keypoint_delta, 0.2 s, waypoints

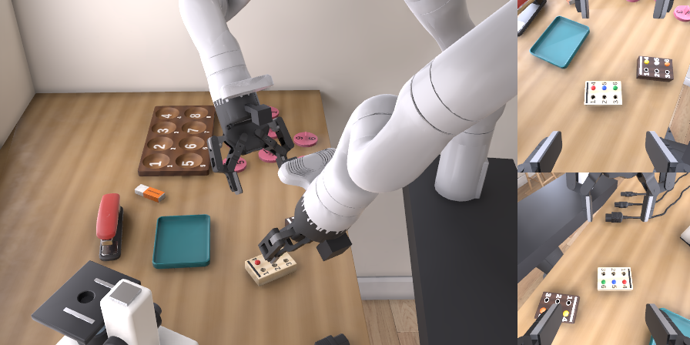R -1 595 811, 30 79 -54, -87 0 -49, 85. L 54 611 665, -24 87 43, 87 0 49, 85. Camera 733, 0 58 81, 100 1 0

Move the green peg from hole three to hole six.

done
